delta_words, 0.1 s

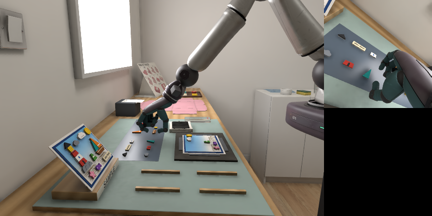R -37 263 765, -3 100 0, -99 -3 16, 18, tips 17 24 107, 17 70 108, 6 43 74, -10 40 66, -21 39 60. Base. Camera 1123, 0 22 98, 100 2 0

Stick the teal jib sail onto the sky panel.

R left 3 down 8 near 5 tipaway 0 open 1t500500500i500500501m500500500r500500499l500500500 B500500500
